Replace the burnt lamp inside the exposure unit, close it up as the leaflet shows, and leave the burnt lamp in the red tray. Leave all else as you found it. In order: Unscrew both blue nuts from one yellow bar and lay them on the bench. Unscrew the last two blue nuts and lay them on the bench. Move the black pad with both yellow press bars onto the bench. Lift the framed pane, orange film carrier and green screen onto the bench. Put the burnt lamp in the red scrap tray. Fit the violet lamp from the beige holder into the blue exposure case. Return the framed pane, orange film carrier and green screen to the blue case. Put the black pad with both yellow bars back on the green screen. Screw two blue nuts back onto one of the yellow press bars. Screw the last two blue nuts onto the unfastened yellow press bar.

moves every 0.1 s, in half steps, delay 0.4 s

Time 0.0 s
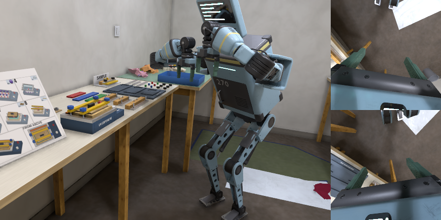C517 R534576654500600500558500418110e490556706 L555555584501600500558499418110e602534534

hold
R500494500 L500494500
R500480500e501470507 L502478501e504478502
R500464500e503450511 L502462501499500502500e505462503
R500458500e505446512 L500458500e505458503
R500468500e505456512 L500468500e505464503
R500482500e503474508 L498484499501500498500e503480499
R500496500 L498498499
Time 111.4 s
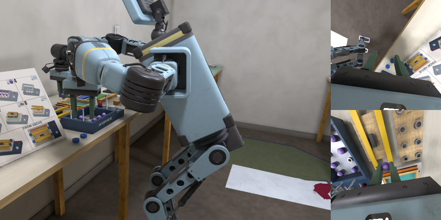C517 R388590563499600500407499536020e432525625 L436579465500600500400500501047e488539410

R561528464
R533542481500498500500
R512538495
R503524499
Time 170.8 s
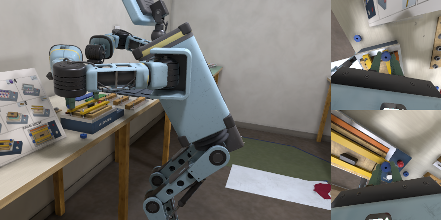C517 R420588567500600499480501598026e437520641 L405589521500600500448500586025e431543449

R499508502502618501500 L502504501497616501500
R498508504502616501500 L502504501499616502500e500498500
R498508504503608499500 L502504501500608500500
R498508504503568499500 L502504501498568499500
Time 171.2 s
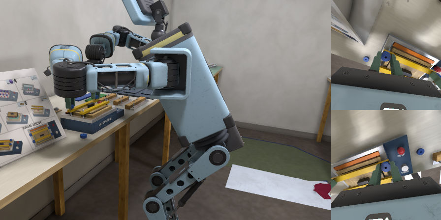C517 R420588567500600499571501570026e438516640 L405589522500600500544500590025e431543449

R498508504502524501500 L500504500498524499500
hold
hold
R500500500500500500500
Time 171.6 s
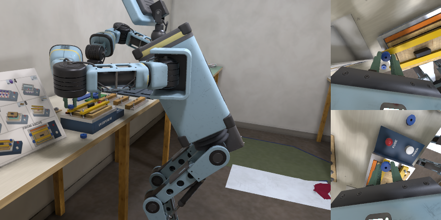C517 R420588567500600499599500517026e439512639 L406589522499600500588500548025e431543449

hold
hold
hold
R499504502501454498514 L500504500501452498514
R499506502501406498507 L500504500501406498508
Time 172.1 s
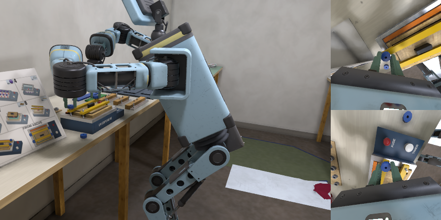C517 R420588567500600499599501515026e439512639 L406589522500600500589500546025e431543449

R499506502500390500500 L500502500500390500500
R500502500500388500500e496518507 L502500501500388500500e500494500
R500500500500388500500 L502498501500388500500
R500500500498388499500 L500498500500388500500
R500500500499388497500 L497500501501390498500
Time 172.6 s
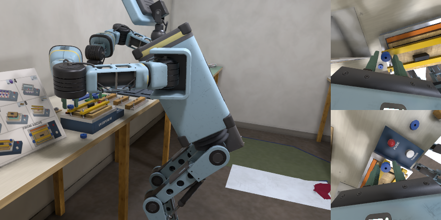C517 R420589567500600500582500557033e437516640 L405590521500600500559500581033e431544449

R500500500500390500500e497512501 L497502501501390498500e500498500
R501500498500390500500 L500502500500388500500
R501500498500388500500 L503500499500388500500
R500502500498388499500 L502500501500388500500e500498500
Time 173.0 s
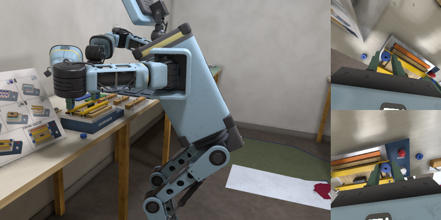C517 R420589567500600499511501599033e437521641 L406589522500600500477500597033e431544449

R500500500498388499500 L500500500500388500500
R500500500500388500500e498508499 L500500500501390498500
R500500500500390500500 L500500500503390499500
R500500500501390498500 L500500500500388500500e500496500
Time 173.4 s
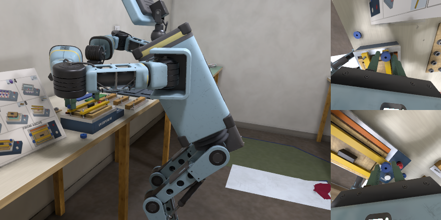C517 R420589567500600500432500573033e436524641 L406589522500600500412500547033e431543449

R500502500501388498500 L500500500500388500500
R500500500498388499500 L500500500500388500500
R500500500498388499500e499508502 L501502498501390498500e500498500
R500500500500390500500 L500500500503390499500
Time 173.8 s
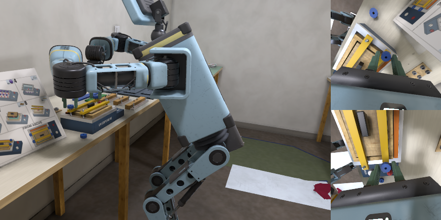C517 R420589567500600500400500497033e435527641 L406589522500600500407500464033e431543449

R500500500500390500500 L498498499502388501500
R500500500501388498500 L500500500500388500500
R500500500501388498500e498506499 L500502500501388498500e500496500
R501502498498388499500 L500500500501388498500
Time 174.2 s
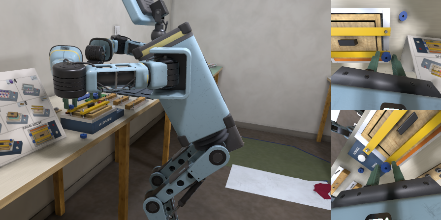C517 R420589567500600500437500423033e435529642 L406590522500600500465500406033e431543449

R501500498498388499500 L500498500501390498500
R500500500500396500487 L499500502500396500487
R499500502502466501500e501496498 L500502500500466500500e499496502
R500500500500554500500 L500500500502554501500
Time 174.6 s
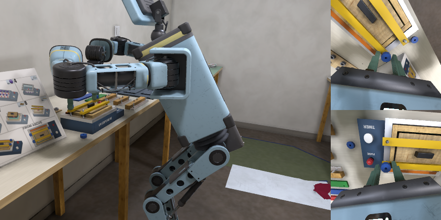C517 R420589567500600500527500404033e435531642 L406589521500600500558500418033e431543449

R501500498500602500500 L499502502500600500500
R501500498500612500500 L499500502499612502492
R500500500500612500494e501486498 L499500502501612503500e501498498
R500500500500612500500 L499500502500612500500
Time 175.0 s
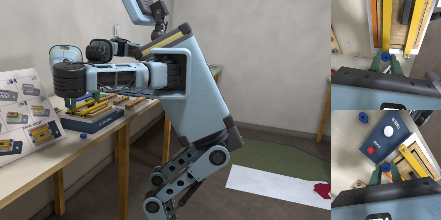C517 R420589567499600500557500418025e435532642 L406589521500600500580500441026e431543449

R500500500502612501500 L499500502500612500500
R500500500502612501500 L499500502502612501500e501498498
R500500500502612501500 L499500502502612501500
R500500500502610501500e501488498 L499500502499612502500
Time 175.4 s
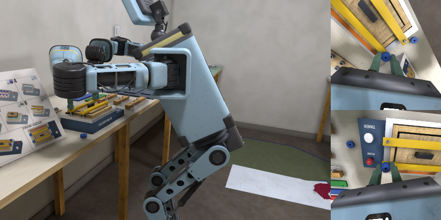C517 R420589567500600500476500403024e435530642 L406589521500600500510500400026e431543449

R500500500502610501500 L499500502499612502500
R500500500501612503500e502484496 L499500502502612501500
R500500500501612503500 L499500502500610500500
R500500500502612501500 L499500502499610502500e499498502
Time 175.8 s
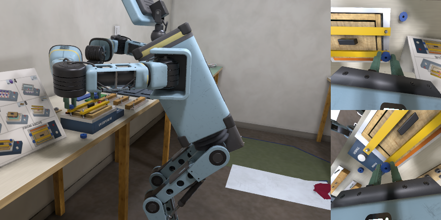C517 R420589567500600500411500455024e435528642 L406589521501600500431500428026e431543449

R500500500502612501500 L499500502501612503500
R500500500501612503500e504480497 L499500502502612501500
R500500500501610503500 L499500502502612501500e501498498
R500500500502610501500 L499500502501612503500
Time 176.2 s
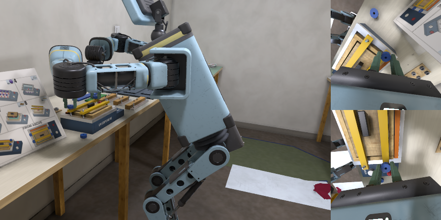C517 R420589567501600500407501537024e436525641 L406589521501600499400501504026e431543449

R500500500502612501500 L499500502501612503500
R500502500502612501500 L499500502502612501500e501500498
R500502500502612501500e503480490 L499500502500610500500
R500502500502612501500 L499500502500610500500
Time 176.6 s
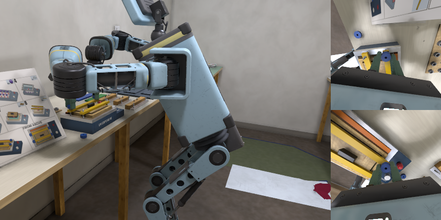C517 R420589567500600499467501594024e436522641 L406589521500600500438501578026e431543449

R500502500502612501500 L499502502502612501500
R500502500502610501500e505478491 L499500502502612501500e501500498
R500502500500610500500 L499500502499612502500
R500502500500582500500 L499500502499582502500
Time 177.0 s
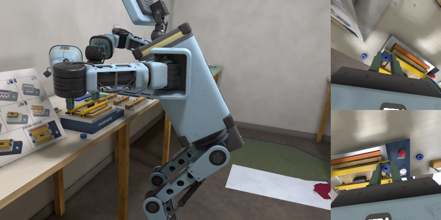C517 R420589567500600499559501581024e437518640 L406590521500600500528500596026e431543449

R500502500500536500500 L499500502500536500500
hold
hold
R500500500500452500514 L499500502502452501515
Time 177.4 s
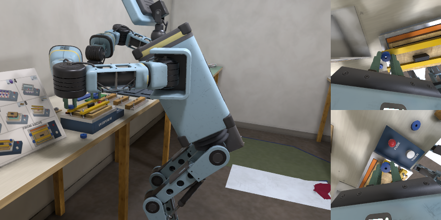C517 R420589567500600499597500523024e438514639 L406590521500600500585500553026e431544449

R500500500500406500509 L499500502502404501507e501496498
R500500500501390498500 L500502500500388500500
R500500500500388500500e496514503 L501500498501388498500
R500500500500388500500 L501500498501388498500
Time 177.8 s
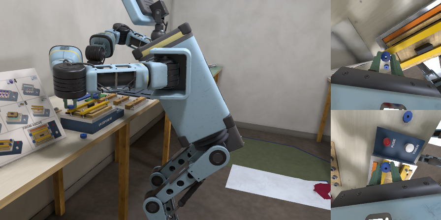C517 R420589567500600499596500529024e438515639 L405589522500600500581500558036e431544449

R500500500500388500500 L500500500500388500500e500496500
R500500500498388499500 L500500500500390500500
R500500500499390497500 L500500500501390498500
R500502500501390498500 L500502500501388498500e499498502
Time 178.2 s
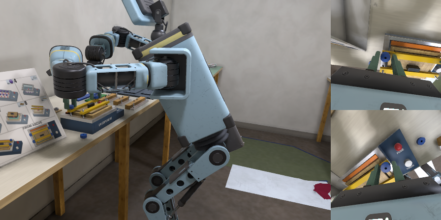C517 R420589567500600500551500586033e437518640 L405590522500600500520500598033e431544449

R500500500500388500500 L500500500500388500500
R500500500498388499500e499508502 L500500500500388500500
R500500500498388499500 L500500500501388498500
R500500500500388500500 L500500500501390498500e500496500
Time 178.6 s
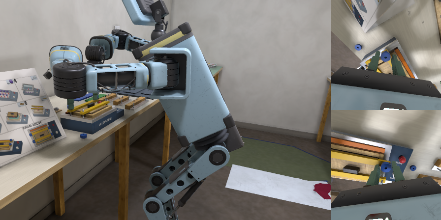C517 R420590567501600500459500591033e436523641 L405590522500600500431500572033e431543449

R500500500500390500500 L500500500500390500500
R500500500500390500500 L500500500500388500500
R500500500499388497500 L500500500501388498500
R500500500499388497500e499508502 L500500500501388498500e501496498
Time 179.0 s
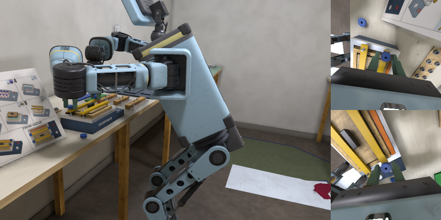C517 R420590567500600500404500528033e436525641 L406590522500600500400500496033e431543449

R500500500500390500500 L500500500500390500500
R500500500500388500500 L500500500500390500500
R500502500500388500500 L502500501503388499500
R500500500500390500500 L500500500502388501500e501496498
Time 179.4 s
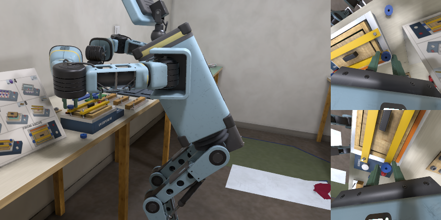C517 R420589567501600500416501447033e435528642 L405590522500600500438500422033e431543449

R500500500501390498500e499506502 L500500500500388500500
R500500500499388497500 L500500500501388498500
R500500500498388499500e500506500 L500498500501390498500e501496498
R498500499500394500487 L500498500500396500487
